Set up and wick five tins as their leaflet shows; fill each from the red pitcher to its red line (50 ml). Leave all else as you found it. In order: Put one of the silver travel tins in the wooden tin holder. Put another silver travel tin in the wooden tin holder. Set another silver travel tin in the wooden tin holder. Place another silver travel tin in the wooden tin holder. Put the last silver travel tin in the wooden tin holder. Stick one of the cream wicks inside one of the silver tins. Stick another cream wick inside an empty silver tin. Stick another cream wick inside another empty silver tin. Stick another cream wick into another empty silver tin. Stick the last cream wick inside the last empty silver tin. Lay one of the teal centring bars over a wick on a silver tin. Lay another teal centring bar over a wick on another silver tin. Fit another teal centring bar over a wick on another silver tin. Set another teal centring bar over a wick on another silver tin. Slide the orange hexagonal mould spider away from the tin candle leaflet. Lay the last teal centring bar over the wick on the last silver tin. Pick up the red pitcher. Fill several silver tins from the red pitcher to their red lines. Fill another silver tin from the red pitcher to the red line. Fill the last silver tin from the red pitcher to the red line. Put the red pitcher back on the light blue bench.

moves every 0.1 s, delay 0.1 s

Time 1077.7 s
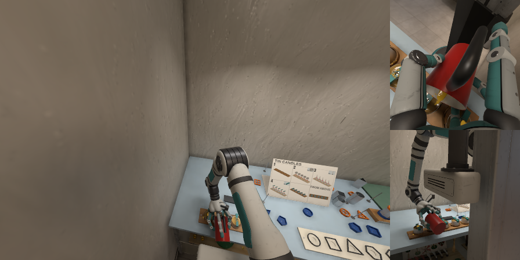C537 R539731318519563425412545516077t500454646i599467640m525537646r473539646l411471645e534597327

R501501497507500500500
R501501498506500500500
R501500499504500500500
hold
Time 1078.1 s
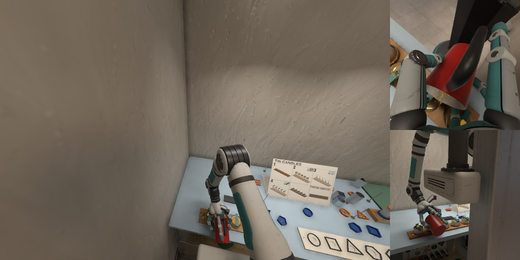C537 R539733318519571432412543521077t500454646i599467640m525537646r473539646l411471645e534593326

R500499499
hold
hold
hold
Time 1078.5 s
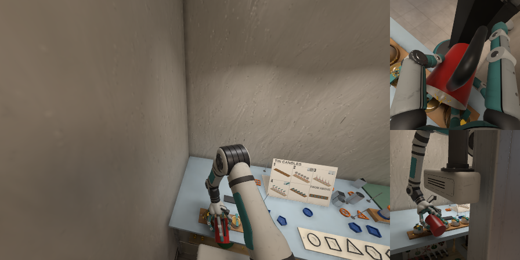C537 R538733318519571433412543521077t500454646i599467640m525537646r473539646l411471645e534592325

hold
hold
hold
hold
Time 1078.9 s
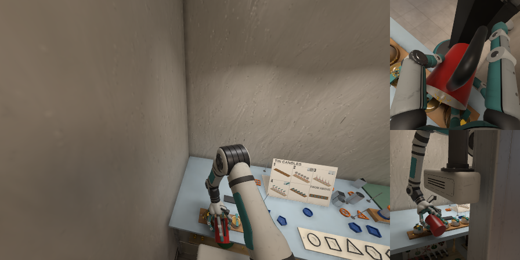C537 R538733318519571433412543521077t500454646i599467640m525537646r473539646l411471645e534592325

hold
hold
hold
hold
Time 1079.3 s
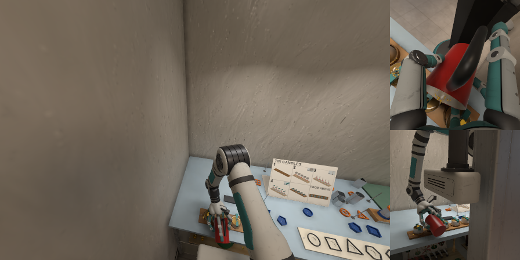C537 R538733318519571433412543521077t500454646i599467640m525537646r473539646l411471645e534592325

hold
hold
hold
hold
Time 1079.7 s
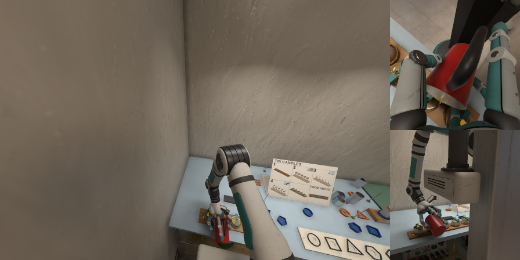C537 R538733318519571433412543521077t500454646i599467640m525537646r473539646l411471645e534592325

hold
hold
R501499499499500500500
R502498499498500500500
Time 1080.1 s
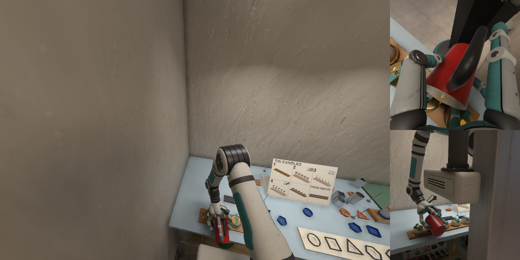C537 R538733318519571433412543521077t500454646i599467640m525537646r473539646l411471645e534592325

R502498500496500500500
R501498501494500500500
R501497501493500500500
R502496502492500500500
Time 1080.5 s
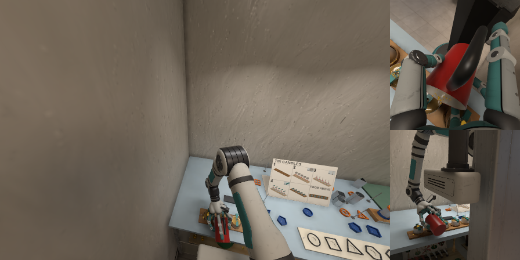C537 R539732318519566428412545518077t500454646i599467640m525537646r473539646l411471645e534595327

R502496502492500500500
R501496501493500500500
R500498499498500500500
R501501498503500500500
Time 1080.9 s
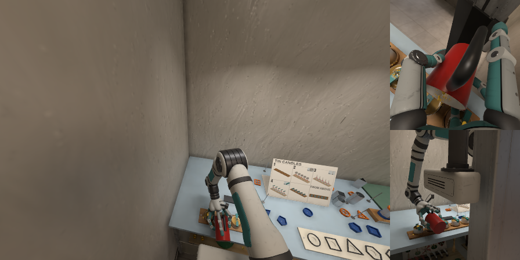C537 R539731319519559421412546513077t500454646i599467640m525537646r473539646l411471645e535600328

R501502496507500500500
R501501496508500500500
R500501497508500500500
R500502497507500500500
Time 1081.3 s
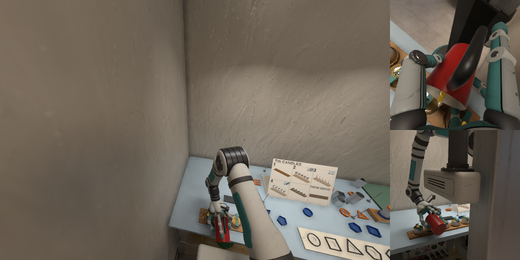C537 R539732318519566427412545518077t500454646i599467640m525537646r473539646l411471645e534597327

R501501497506500500500
R501501498504500500500
hold
hold
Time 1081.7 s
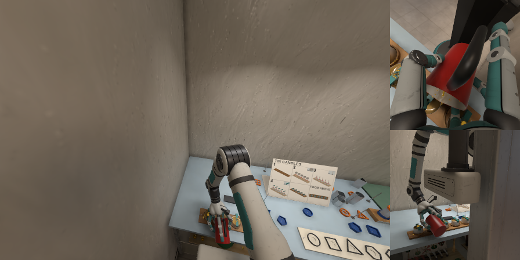C537 R539733318520571433413544521077t500454646i599467640m526537646r473539646l411471645e534593326

hold
hold
hold
hold
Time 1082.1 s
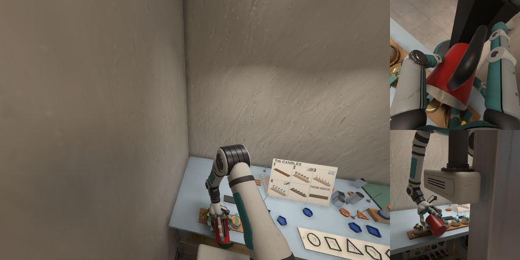C537 R539733318520571433413544521077t500454646i599467640m526537646r473539646l411471645e534593326

hold
hold
hold
hold
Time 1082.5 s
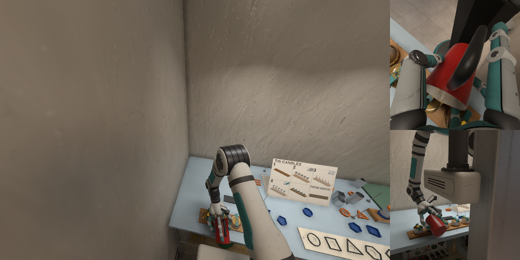C537 R539733318520571433413544521076t500454646i599467640m526537646r473539646l411471645e534593326

hold
hold
hold
hold
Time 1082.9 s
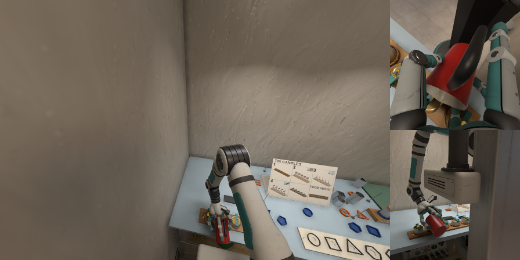C537 R539733318520571433413544521076t500454646i599467640m526537646r473539646l411471645e534593326

hold
hold
hold
Rm486481492
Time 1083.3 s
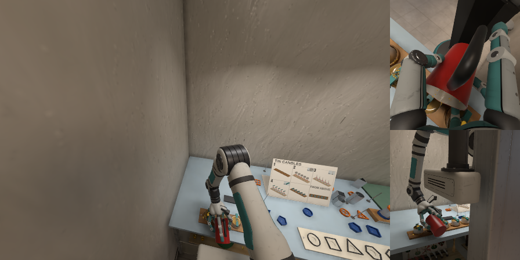C537 R539733318520571433413544521076t500454646i599467640m526537646r473539646l411471645e534593326

hold
hold
hold
hold
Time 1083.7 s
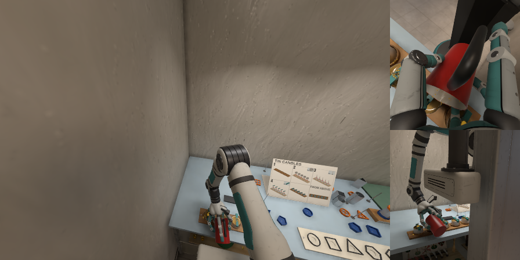C537 R539733318520571433413544521076t500454646i599467640m525537646r473539646l411471645e534593326

hold
hold
hold
hold
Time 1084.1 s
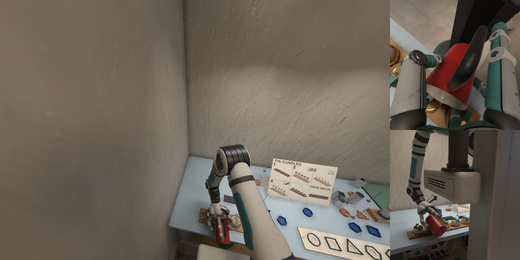C537 R539733318520571433413544521076t500454646i599467640m525537646r473539646l411471645e534593326

hold
hold
hold
hold
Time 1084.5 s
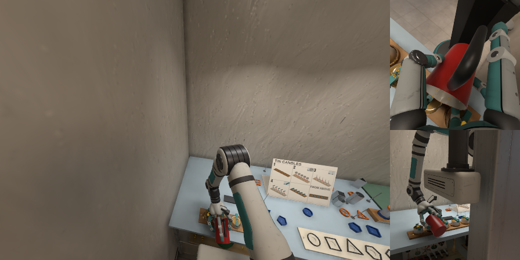C537 R539733318520571433413544521076t500454646i599467640m525537646r473539646l411471645e534593326

hold
hold
hold
R501495499
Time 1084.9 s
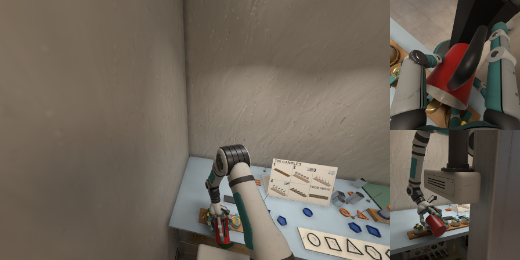C537 R539733318520571433413544521076t500454646i599467640m525537646r473539646l411471645e534593326

R501489499
R501482499502501500500
R501476499505502500500
R503470500507502501500m488479492
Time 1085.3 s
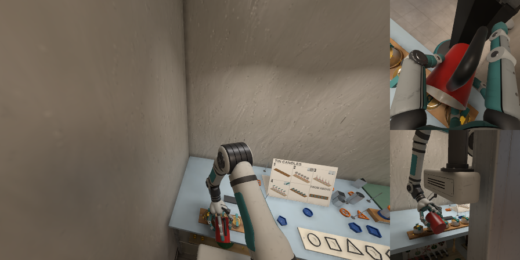C537 R539728318519573434413543523077t500454646i599467640m525538646r472539646l411471645e535588324

R506467504509503501500
R513469515511504500500
R519474525512504499500
R524486532512504499500
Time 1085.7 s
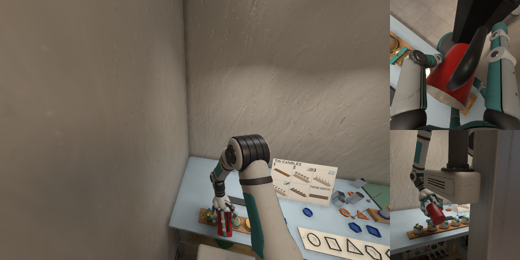C537 R543715323516583446414538534077t500454646i599467640m525538646r473539646l411471645e539573316

R526497534513504499500
R527504535513504499500
R526506535513505499500
R526508535513505498500
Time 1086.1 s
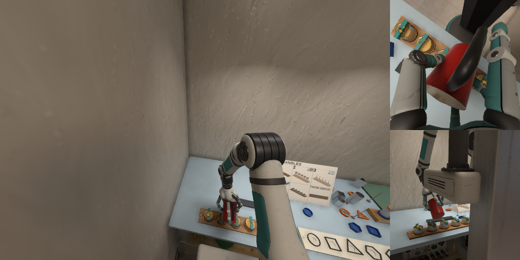C537 R554715339514591462417532546077t500454646i599467640m525538646r473539646l411471645e547568313

R526508534513504498500
R526508534514504498500
R526507535514504497500
R526507535513504497500
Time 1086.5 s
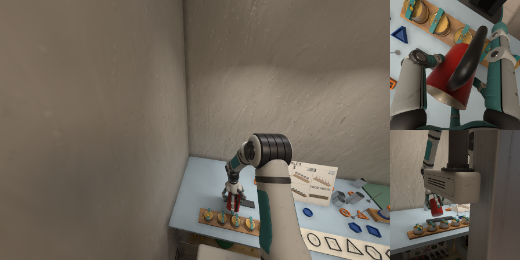C537 R565719355514597480422524558077t500454646i599467640m525537646r473539646l411471645e553571315

R525508534513504497500
R526508534513505496500
R526508535513505496500
R525508535514504496500
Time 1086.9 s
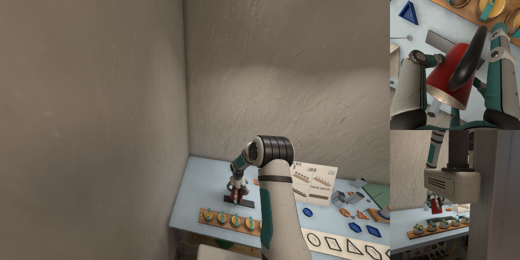C537 R577723371519598497427516567077t500454646i599467640m525537646r473539646l411471645e558575318

R525508534513504495500
R525508534513504495500
R525508535513504495500
R523508532512504495500
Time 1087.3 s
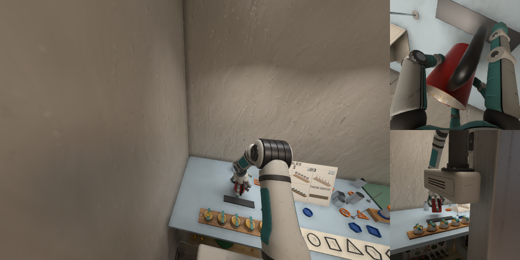C537 R588728388526596515432507573077t500454646i599467640m525537646r473539646l411471645e562582321

R521507528511504495500
R517506524509503496500
R514505521508503497500
R512504517507502497500
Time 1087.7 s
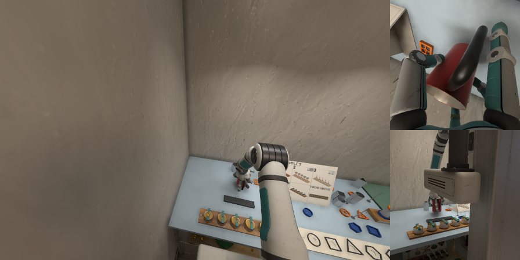C537 R596731400532591527437500577077t500454646i599467640m525537646r473539646l411471645e565590325

R510504512505502497500
R506504506
R502504502
R501502500501500500500
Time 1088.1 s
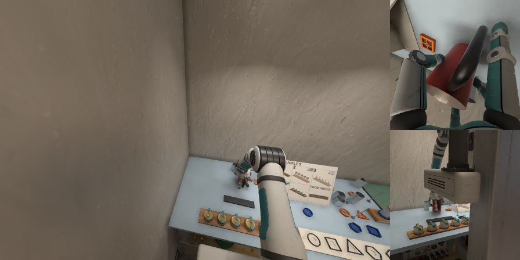C537 R600734405536588531439498579077t500454646i599467640m525537646r473539646l411471645e566595327

hold
R500498498
hold
hold
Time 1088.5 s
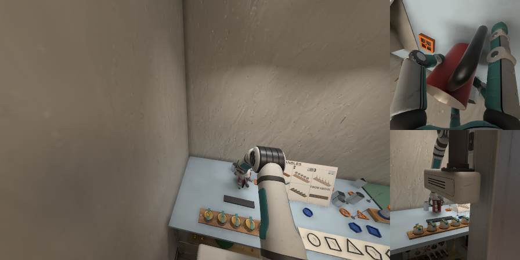C537 R600734405536588531439497579077t500454646i599467640m525537646r473539646l411471645e566596327

hold
R500500497500500499500
R500501495500500498500
R500503494500500498500
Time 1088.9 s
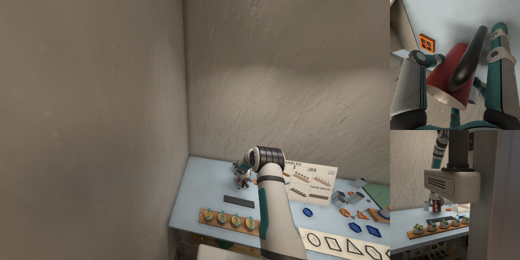C537 R600735405537588531439498579077t500454646i599467640m525537646r473539646l411471645e566596327

R500504494
R500505496500500499500
R501504498
R501503498
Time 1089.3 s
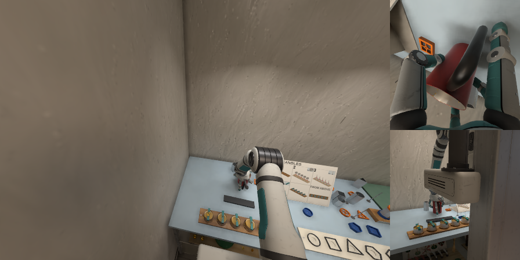C537 R600737404539587531439499579077t500454646i599467640m525537646r473539646l411471645e566597328

R500501498
hold
hold
hold
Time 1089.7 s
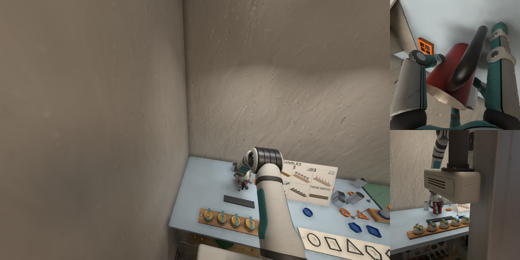C537 R600738403539587531438499579077t500454646i599467640m525537646r473539646l411471645e566598328

R501500499t500513497m494489497r507489498
Rt500501500m500499500r500500501
Rt500499500m500501500r500501500
Rm500501500
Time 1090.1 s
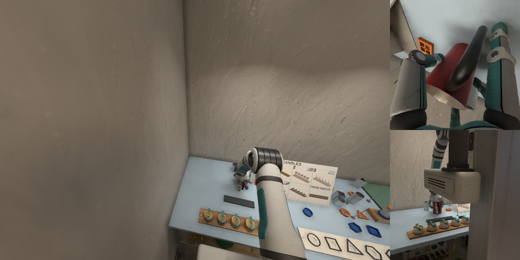C537 R600738404539587531438499579079t500452647i599467640m526538647r472540647l411471645e566599328

Rm501500500r500500499
Rt500499500m501500500r499500500
Rt500496500i501500499m504504500r497503500l498499499
Rt500491500i507498495m507508500r494507500l488496493
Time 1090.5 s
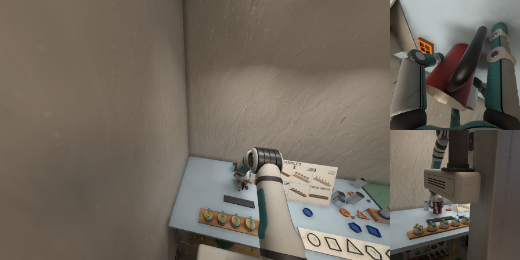C537 R600738404539587531439499579082t500451647i599467640m526539647r471541647l411471645e566599328

Rt500491500i508498494m507508500l487496492
Ri508498494m505505500r497504500l487496492
Rt500498500r499501500l488496491
Ri504499497m501500500l490497492
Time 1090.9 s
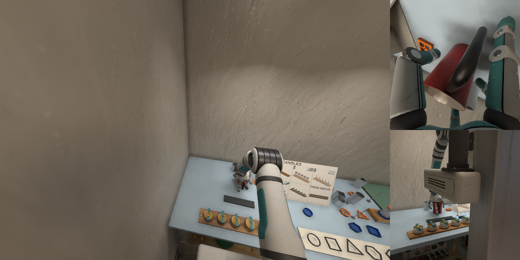C537 R600738404539587531439499579100t500442647i607466635m533547647r466547647l396466637e566599328

Ri504498496l495498496
Rl496499496
Ri504499496l497499497
hold
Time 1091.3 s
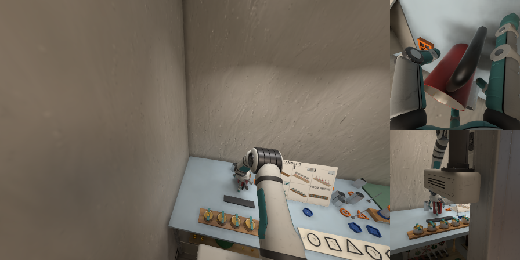C537 R600738404539587531438499579100t500442647i609464633m534547647r466547647l390464632e566599328

R500497498i504499496
R501495498
R501491499
R501486499
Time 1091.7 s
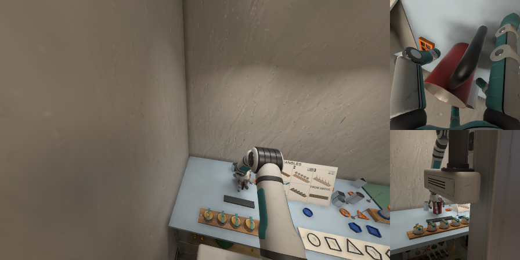C537 R600737403539587531439499579100t500442647i609465632m534547647r466547647l388464630e566598328

R500479498
R500473498
R501469499
R501467499
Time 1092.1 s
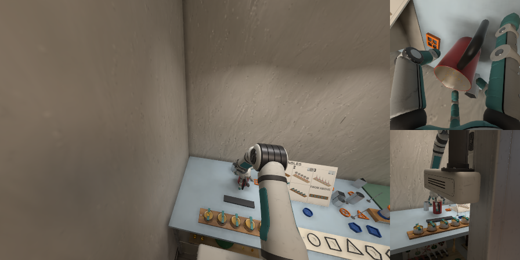C537 R600727403539587531438499579100t500442647i609465632m534547647r466547647l388464630e565591325

R501469498
R500474498
R500482499
R501489499
